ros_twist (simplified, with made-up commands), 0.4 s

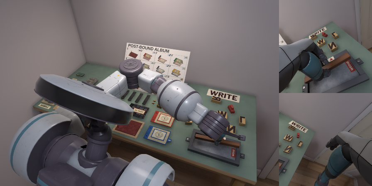R 604 -558 301, 0 0 -100, 100 0 0, 119, tips 21 -14 152, 30 130 154, 6 130 155. L 570 -314 59, 5 -8 -100, -99 -11 -4, 15, tips 21 -40 153, 30 -75 154, 6 -75 155. Camera -74 -317 817, 65 42 -64, 50 -86 -6

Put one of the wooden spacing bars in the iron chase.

right_twist: {linear: {x: 0.000, y: 0.000, z: 0.000}, angular: {x: 0.00, y: 0.00, z: 0.00}}
right_gripper: {position: 0.119}
right_thumb: {thumb_x: 0.000, thumb_y: 0.000, thumb_z: 0.000}
right_index: {index_x: 0.000, index_y: 0.000, index_z: 0.000}
right_middle: {middle_x: 0.000, middle_y: 0.000, middle_z: 0.000}
left_twist: {linear: {x: -0.009, y: -0.003, z: -0.019}, angular: {x: -0.02, y: 0.02, z: -0.05}}
left_gripper: {position: 0.000}
left_thumb: {thumb_x: 0.000, thumb_y: 0.000, thumb_z: 0.000}
left_index: {index_x: 0.000, index_y: 0.000, index_z: 0.000}
left_middle: {middle_x: 0.000, middle_y: 0.000, middle_z: 0.000}
